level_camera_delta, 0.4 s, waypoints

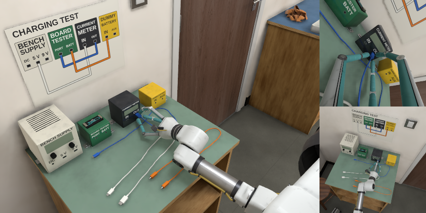R -83 750 847, -67 25 70, 56 -45 70, 23, tips 0 -19 200, 15 9 199, -15 9 200. Camera 1593, -1 64 77, 100 1 0

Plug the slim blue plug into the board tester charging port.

R526473465500489499508t500498500i504502500m496502500
